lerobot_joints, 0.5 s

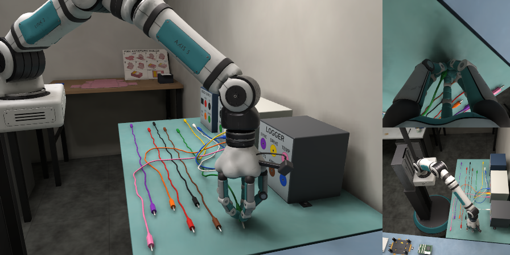R joints 47 56 71 -6 49 162, 512 -506 31, -1 -10 -99, -91 42 -3, 6, tips 0 -10 144, 12 -4 146, 6 8 144, -5 13 147, -13 -7 146. Torso joints 666. Base. Camera 217 -1003 393, 33 90 -29, 94 -35 -1
{"j1.pos": 46.5, "j2.pos": 56.2, "j3.pos": 71.3, "j4.pos": -6.0, "j5.pos": 48.7, "j6.pos": 162.0, "grip.pos": 4, "thumb_x.pos": 0.0, "thumb_y.pos": -9.9, "thumb_z.pos": 144.3, "index_x.pos": 12.3, "index_y.pos": -4.1, "index_z.pos": 146.4, "middle_x.pos": 6.0, "middle_y.pos": 7.6, "middle_z.pos": 144.2, "ring_x.pos": -5.4, "ring_y.pos": 13.0, "ring_z.pos": 146.5, "little_x.pos": -12.5, "little_y.pos": -7.0, "little_z.pos": 146.2, "t1.pos": 666.2, "forward.pos": 0.0, "left.pos": 0.0, "turn_left.pos": 0.0}

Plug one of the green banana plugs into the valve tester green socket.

{"j1.pos": 46.5, "j2.pos": 56.6, "j3.pos": 71.3, "j4.pos": -6.1, "j5.pos": 48.1, "j6.pos": 162.1, "grip.pos": 7, "thumb_x.pos": 0.0, "thumb_y.pos": -11.9, "thumb_z.pos": 143.8, "index_x.pos": 15.0, "index_y.pos": -5.3, "index_z.pos": 146.4, "middle_x.pos": 7.5, "middle_y.pos": 8.7, "middle_z.pos": 144.5, "ring_x.pos": -6.2, "ring_y.pos": 14.4, "ring_z.pos": 146.3, "little_x.pos": -14.8, "little_y.pos": -7.9, "little_z.pos": 146.1, "t1.pos": 666.2, "forward.pos": 0.0, "left.pos": 0.0, "turn_left.pos": 0.0}
